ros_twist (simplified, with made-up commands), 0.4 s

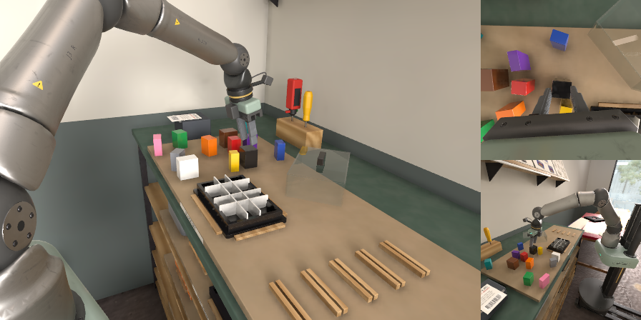R 673 198 105, 22 -4 -97, -22 -98 -1, 38. Base. Camera 37 -386 401, 66 64 -39, 70 -71 1

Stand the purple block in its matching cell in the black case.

twist: {linear: {x: 0.184, y: 0.158, z: 0.000}, angular: {x: -0.08, y: -0.21, z: 0.12}}
gripper: {position: 0.038}
cmd_vel: {linear: {x: 0.000, y: 0.000}, angular: {z: 0.000}}
